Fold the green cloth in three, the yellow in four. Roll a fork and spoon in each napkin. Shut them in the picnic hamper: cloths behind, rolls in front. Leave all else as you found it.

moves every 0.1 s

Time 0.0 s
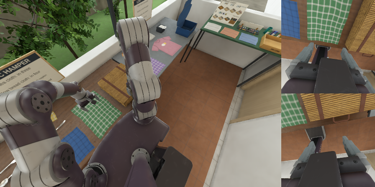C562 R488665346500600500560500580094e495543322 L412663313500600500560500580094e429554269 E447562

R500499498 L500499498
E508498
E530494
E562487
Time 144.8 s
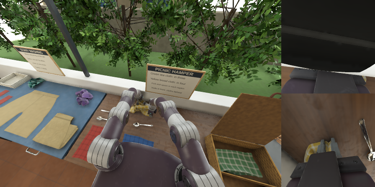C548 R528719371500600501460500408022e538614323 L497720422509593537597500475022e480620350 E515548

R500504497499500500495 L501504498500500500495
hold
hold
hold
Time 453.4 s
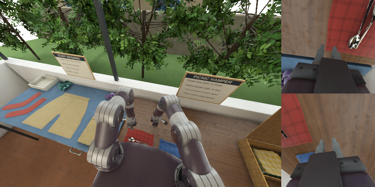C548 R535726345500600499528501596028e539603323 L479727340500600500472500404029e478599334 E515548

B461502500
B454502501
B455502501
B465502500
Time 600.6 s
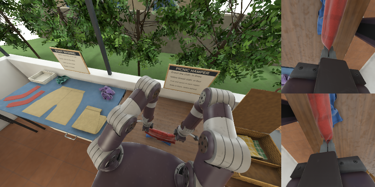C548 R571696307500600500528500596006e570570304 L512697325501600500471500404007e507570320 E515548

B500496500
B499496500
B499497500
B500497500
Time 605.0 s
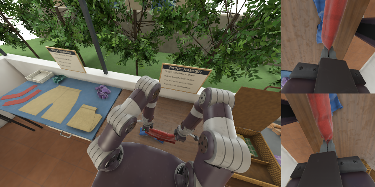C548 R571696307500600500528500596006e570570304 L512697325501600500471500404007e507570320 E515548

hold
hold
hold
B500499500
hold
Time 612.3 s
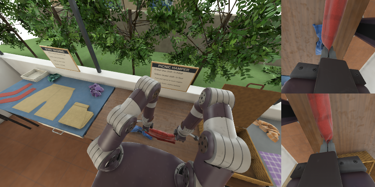C548 R571696307500600500528500596006e570570304 L512697325501600500471500404007e507570320 E515548

B500498500
B500498500
hold
hold
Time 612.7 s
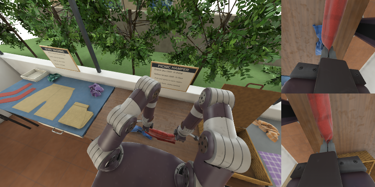C548 R571696307500600500528500596006e570570304 L512697325501600500471500404007e507570320 E515548

hold
hold
B500499500
hold
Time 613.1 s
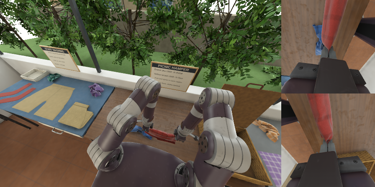C548 R571696307500600500528500596006e570570304 L512697325501600500471500404007e508570320 E515548

B500498500
B500497500
B500497500
B500497500
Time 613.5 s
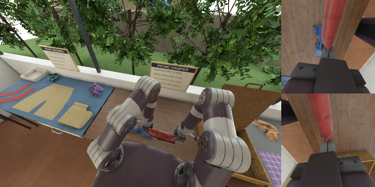C548 R571696307500600500528500596006e570570304 L512697325501600500471500404007e507570320 E515548

B500496500
B500496500
B500496500
B500496500
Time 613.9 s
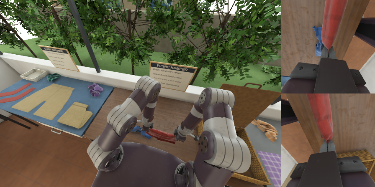C548 R571696307500600500528500596006e570570304 L512697325501600500471500404007e507570320 E515548

B500495501
B500495501
B499495500
B499495500
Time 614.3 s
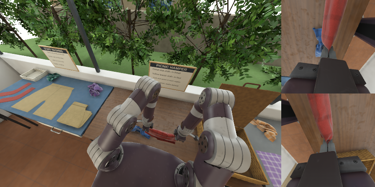C548 R571696307500600500528500596006e570570304 L512697325501600500471500404007e507570320 E515548

B500494500
B500494500
B500494500
B500494500
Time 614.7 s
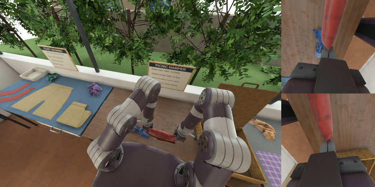C548 R571696307500600500528500596006e569570304 L512697325501600500471500404007e507570320 E515548

B500495500
B500495500
B500495500
B500494500
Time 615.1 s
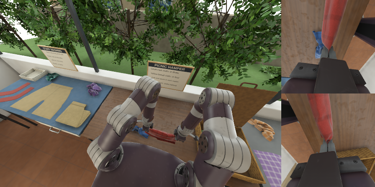C548 R571696307500600500528500596006e570570304 L512697325501600500471500404007e508570320 E515548

B499495500
B499495500
B500496500
B500496500
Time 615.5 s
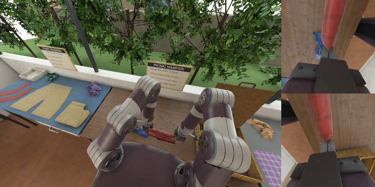C548 R571696307500600500528500596006e570570304 L512697325501600500471500404007e507570320 E515548

B500496500
B500496500
B500497500
B500498500
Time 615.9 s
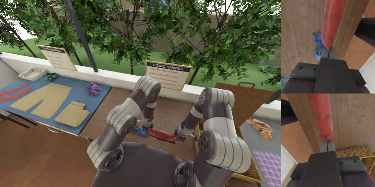C548 R571696307500600500528500596006e570570304 L512697325501600500471500404007e507570320 E515548

B500498500
hold
B500498500
hold
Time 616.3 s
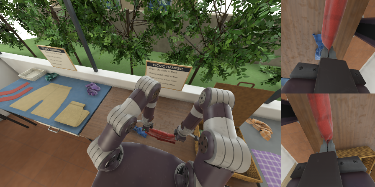C548 R571696307500600500528500596006e570570304 L512697325501600500471500404007e508570320 E515548

hold
hold
hold
B500499500
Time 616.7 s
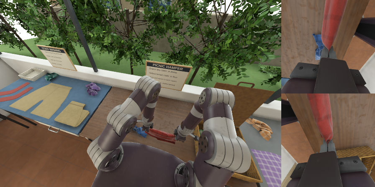C548 R571696307500600500528500596006e570570304 L512697325501600500471500404007e508570320 E515548

hold
B500498500
B500497500
B500497500
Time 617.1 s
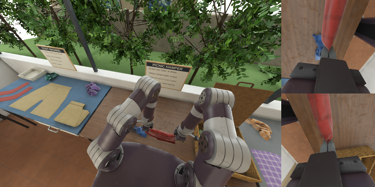C548 R571696307500600500528500596006e570570304 L512697325501600500471500404007e508570320 E515548

B500497500
B500496500
B499496500
B499496500
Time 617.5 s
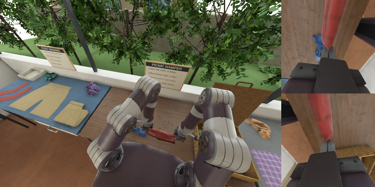C548 R571696307500600500528500596006e570570304 L512697325501600500471500404007e507570320 E515548

B500496500
B500495500
B500495500
B500495500
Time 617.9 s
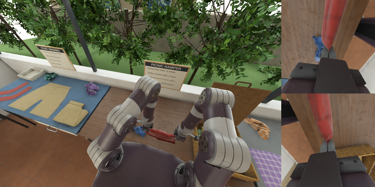C548 R571696307500600500528500596006e570570304 L512697325501600500471500404007e507570320 E515548

B500494500
B500494500
B500494500
B500495500
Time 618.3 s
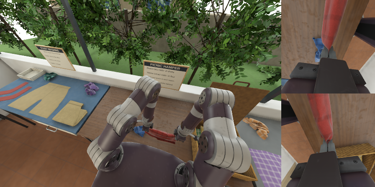C548 R571696307500600500528500596006e569570304 L512697325501600500471500404007e507570320 E515548

B499495500
B499495500
B500494500
B500494500
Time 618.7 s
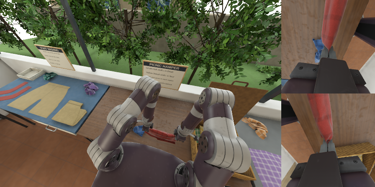C548 R571696307500600500528500596006e570570304 L512697325501600500471500404007e508570320 E515548

B500495500
B500495501
B500495501
B500496500
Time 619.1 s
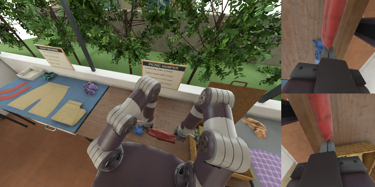C548 R571696307500600500528500596006e570570304 L512697325501600500471500404007e507570320 E515548

B500496499
B500496500
B500496500
B500497500
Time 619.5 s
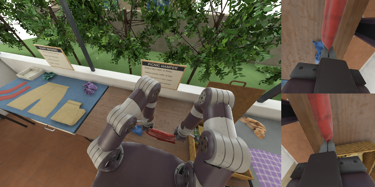C548 R571696307500600500528500596006e570570304 L512697325501600500471500404007e507570320 E515548

B500498500
B500498500
hold
B500498500
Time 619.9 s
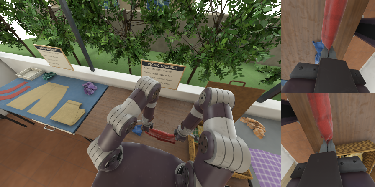C548 R571696307500600500528500596006e570570304 L512697325501600500471500404007e508570320 E515548

hold
hold
hold
hold
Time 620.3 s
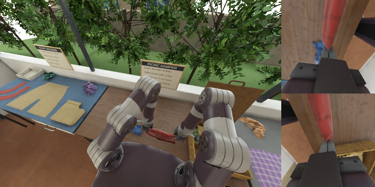C548 R571696307500600500528500596006e570570304 L512697325501600500471500404007e508570320 E515548

B499499500
B499498500
B500497500
B500496500
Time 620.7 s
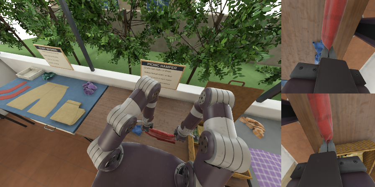C548 R571696307500600500528500596006e570570304 L512697325501600500471500404007e508570320 E515548

B500495500
B500495500
B500495500
B500494500
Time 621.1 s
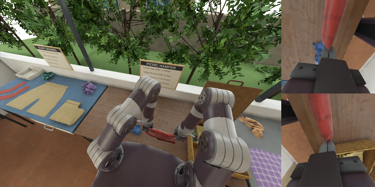C548 R571696307500600500528500596006e570570304 L512697325501600500471500404007e507570320 E515548

B500493500
B500492500
B499492500
B499492501
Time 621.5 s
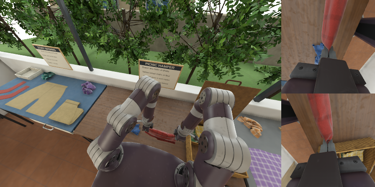C548 R571696307500600500528500596006e569570304 L512697325501600500471500404007e507570320 E515548

B500491501
B500490500
B500490500
B499489500
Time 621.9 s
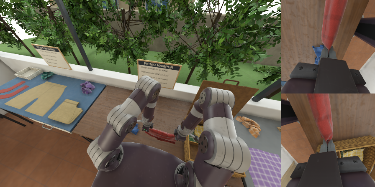C548 R571696307500600500528500596006e569570304 L512697325501600500471500404007e507570320 E515548

B499488500
B500488500
B500488500
B500487500
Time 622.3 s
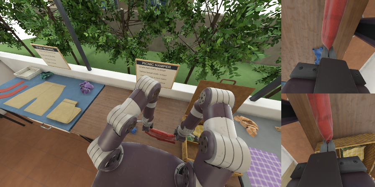C548 R571696307500600500528500596006e569570304 L512697325501600500471500404007e507570320 E515548

B499487500
B499486500
B499486500
B500485500
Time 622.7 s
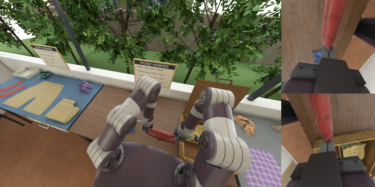C548 R571696307500600500528500596006e569570304 L512697325501600500471500404007e507570320 E515548

B500485500
B499484500
B499484500
B500484501
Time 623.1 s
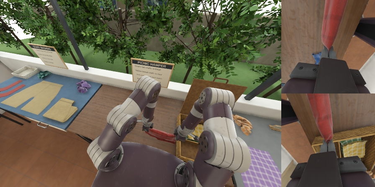C548 R571696307500600500528500596006e569570304 L512697325501600500471500404007e507570320 E515548

B500484501
B499483500
B499483500
B499483500
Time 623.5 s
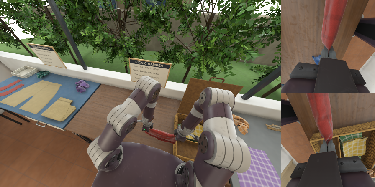C548 R571696307500600500528500596006e569570304 L512697325501600500471500404007e507570320 E515548

B499482500
B499482500
B500482500
B500482500
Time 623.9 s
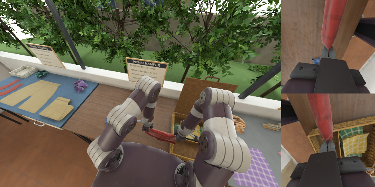C548 R571696307500600500528500596006e569570305 L512697325501600500471500404007e507570321 E515548

B499482500
B499482500
B499482500
B500481501
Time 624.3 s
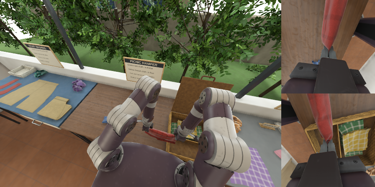C548 R571696307500600500528500596006e569570304 L512697325501600500471500404007e507570320 E515548

B500481501
B499481500
B499482500
B499482500
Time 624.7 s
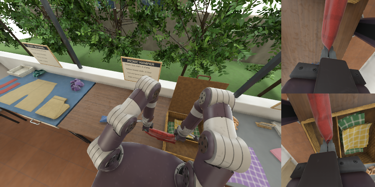C548 R571696307500600500528500596006e569570304 L512697325501600500471500404007e507570320 E515548

B500482500
B499481500
B499482500
B499482500
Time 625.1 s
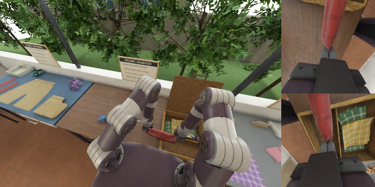C548 R571696307500600500528500596006e569570304 L512697325501600500471500404007e507570320 E515548

B500482500
B500482501
B499483501
B499483500
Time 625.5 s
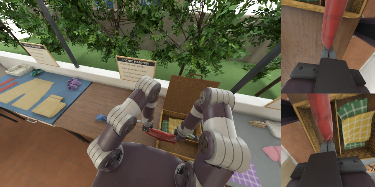C548 R571696307500600500528500596006e569570304 L512697325501600500471500404007e507570320 E515548

B499483500
B500483500
B500483500
B499484500
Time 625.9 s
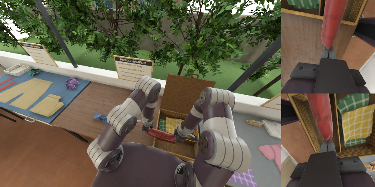C548 R571696307500600500528500596006e569570304 L512697325501600500471500404007e507570320 E515548

B499484500
B499484500
B500485500
B500486500
